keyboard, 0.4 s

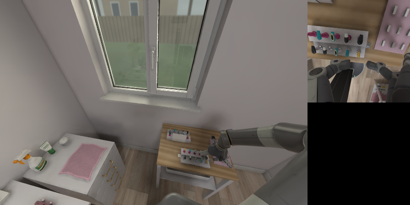R 414 792 336, -3 100 0, 99 3 -14, 40, tips 0 -33 158, 30 124 157, 0 30 161, -30 123 158. Base. Camera 890, 0 62 79, 100 0 0

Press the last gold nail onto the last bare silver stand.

> a34 r37 s6 l2
